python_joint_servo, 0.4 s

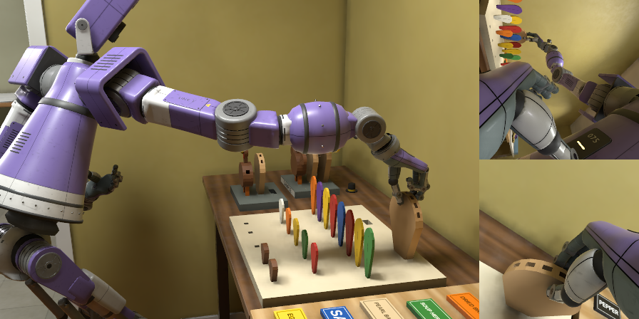R joints 57 75 -10 37 72 -52 -10, 407 -787 172, 4 -4 -100, 76 -65 6, 14, tips 15 32 124, 24 60 126, 7 61 125, -10 40 63. L joints -12 18 -13 110 130 -92 8, 104 34 178, -57 -44 70, -57 82 4, 96, tips 15 12 123, 21 -106 124, 4 -106 125, -13 -107 122. Torso joints 420. Base. Camera -690 -1204 583, 73 63 -27, 64 -76 -3
right.servo_j([0.997, 1.308, -0.177, 0.652, 1.251, -0.909, -0.166])
right.gripper.move(0.014)
right.move_thumb(0.015, 0.032, 0.124)
right.move_index(0.024, 0.060, 0.126)
right.move_middle(0.007, 0.061, 0.125)
right.move_ring(-0.010, 0.040, 0.063)
left.servo_j([-0.201, 0.314, -0.235, 1.913, 2.261, -1.602, 0.131])
left.gripper.move(0.096)
left.move_thumb(0.015, 0.012, 0.123)
left.move_index(0.021, -0.106, 0.124)
left.move_middle(0.004, -0.106, 0.125)
left.move_ring(-0.013, -0.107, 0.122)
torso.move(0.420)
base.move(0.000, 0.000, 0.000)

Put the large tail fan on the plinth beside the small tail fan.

right.servo_j([0.880, 1.413, -0.150, 0.878, 1.253, -0.969, 0.047])
right.gripper.move(0.000)
right.move_thumb(0.017, 0.052, 0.118)
right.move_index(0.022, 0.049, 0.122)
right.move_middle(0.005, 0.051, 0.121)
right.move_ring(-0.010, 0.040, 0.059)
